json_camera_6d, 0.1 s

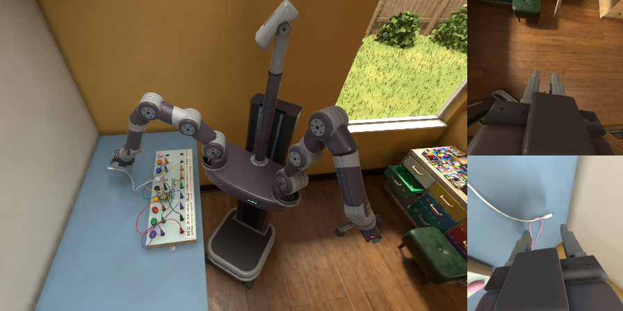R -618 43 1232, -63 35 69, -77 -28 -57, 61. L 505 289 825, 58 58 57, 0 70 -72, 25. Base. Camera 1043, 5 -71 -70
{"right": {"position": [-0.618, 0.043, 1.232], "rotation": [0.007, 0.895, -0.447, -0.773, -0.279, -0.570], "gripper": 0.061}, "left": {"position": [0.505, 0.289, 0.825], "rotation": [0.812, -0.420, -0.405, 0.002, 0.696, -0.718], "gripper": 0.025}, "base": [0.000, 0.000, 0.000]}

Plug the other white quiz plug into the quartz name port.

{"right": {"position": [-0.648, 0.034, 1.245], "rotation": [0.264, 0.931, -0.253, -0.679, -0.007, -0.734], "gripper": 0.061}, "left": {"position": [0.505, 0.289, 0.825], "rotation": [0.812, -0.420, -0.405, 0.002, 0.696, -0.718], "gripper": 0.025}, "base": [0.000, 0.000, 0.000]}
